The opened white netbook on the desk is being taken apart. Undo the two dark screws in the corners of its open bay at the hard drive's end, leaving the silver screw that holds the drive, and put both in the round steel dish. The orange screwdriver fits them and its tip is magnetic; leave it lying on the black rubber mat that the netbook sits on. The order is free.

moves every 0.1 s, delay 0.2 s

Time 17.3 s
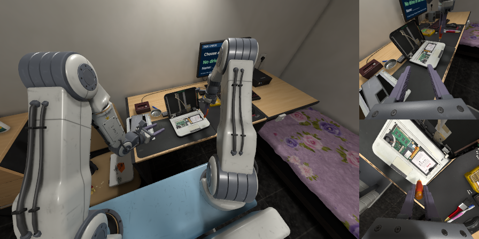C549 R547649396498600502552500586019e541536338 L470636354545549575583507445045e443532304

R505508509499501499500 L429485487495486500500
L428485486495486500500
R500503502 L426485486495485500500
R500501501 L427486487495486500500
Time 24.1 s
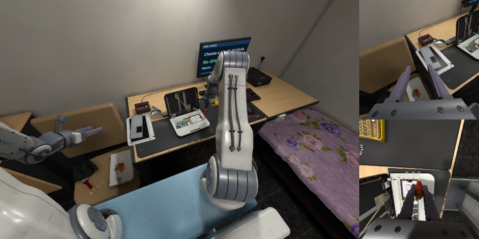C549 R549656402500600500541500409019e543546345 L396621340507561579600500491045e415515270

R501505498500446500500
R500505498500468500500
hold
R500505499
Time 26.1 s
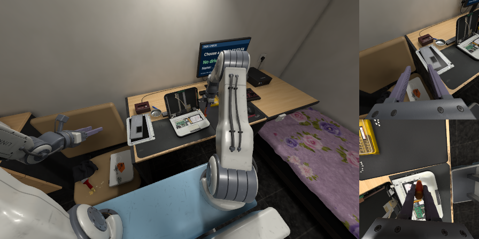C549 R549654402500600500495500400019e542545345 L396621340507561579600500491045e415515270

R501500500500576500500
R501500500500576500500
R501500500500577500500
R500500500500577500500
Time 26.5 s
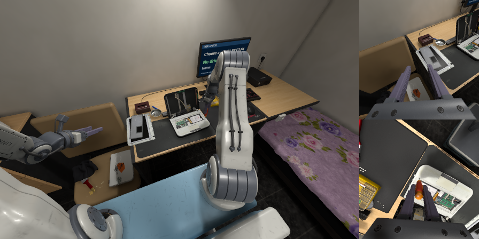C549 R550655402500600500424500435019e543546345 L396621340507561579600500491045e415515270

R500500500500576500500
R500500500500576500500
R500500500500576500500
R500500499500576500500
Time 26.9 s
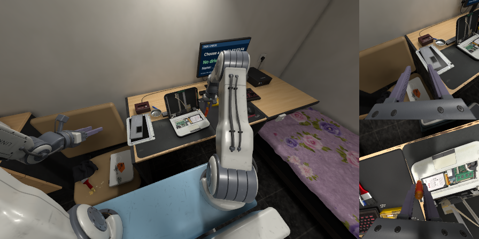C549 R550655402500600500401500511019e543546345 L396621340507561579600500491045e415515270

R500500499500576500500
R500500499500576500500
R500500499500577500500
R500500499500577500500
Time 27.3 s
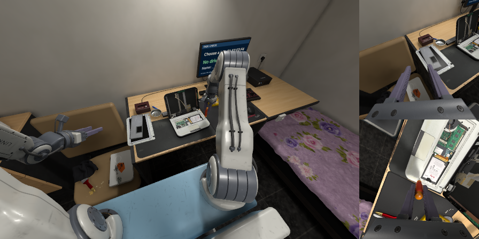C549 R550655402500600500440500580019e542546345 L396621340507561579600500491045e415515270

R500501499500577500500
R500502499500572500500
R500504499500553500500
R500506499500531500500
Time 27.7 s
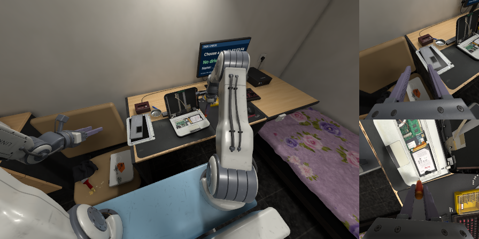C549 R550655402500600500526500596019e543546345 L396621340507561579600500491045e415515270

R500505499
R500505499500505500500
hold
hold
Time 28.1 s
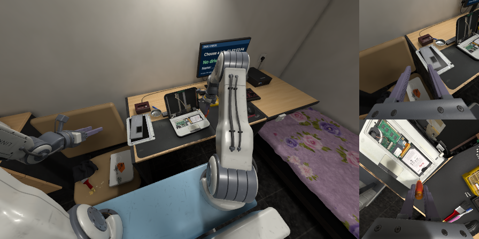C549 R550656402500600500551500586019e543546345 L396621340507561579600500491045e415515270

hold
hold
hold
R500504499500477500500
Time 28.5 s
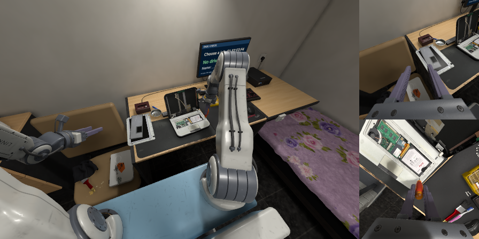C549 R550656402500600500552500585019e543546345 L396621340507561579600500491045e415515270

R500504499500454500500
R500504499500435500500
R500504499500426500500
R499504499499424500500
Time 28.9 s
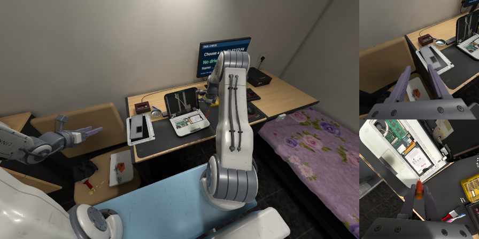C549 R550656402500600500529500596019e543546345 L396621340507561579600500491045e415515270

R499504500499423500500
R499504500499422500500
R499504499499422500500
R499504499499422500500
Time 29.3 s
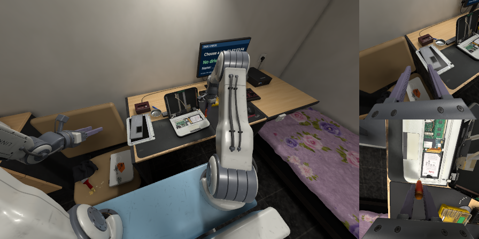C549 R550656402500600501453500588019e543546345 L396621340507561579600500491045e415515270

R499504499499422500500
R499504499499422500500
R499504499499422500500
R499504499499423500500
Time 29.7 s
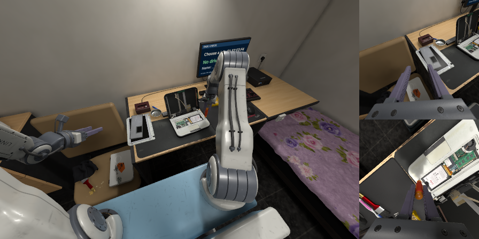C549 R550656402500600501403500525019e542546345 L396621340507561579600500491045e415515270

R499504499499423500500
R500504498499422500500
R500504498499422500500
R500504498500422500500
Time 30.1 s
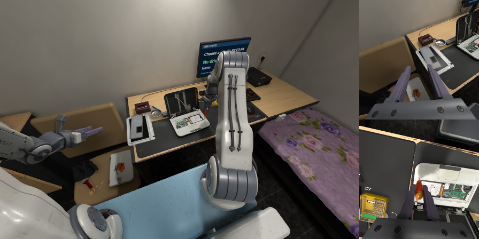C549 R549656402500600500415500447019e542546345 L396621340507561579600500491045e415515270

R500504498500423500500
R500504498500423500500
R500504499499422500500
R500504499499422500500
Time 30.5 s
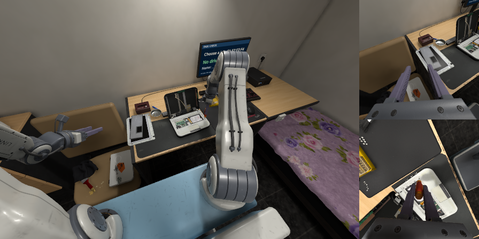C549 R549655402500600501490501401019e542546345 L396621340507561579600500491045e415515270

R500504499500422500500
R500504498500422500500
R500503498500426500500
R500499500500445500500
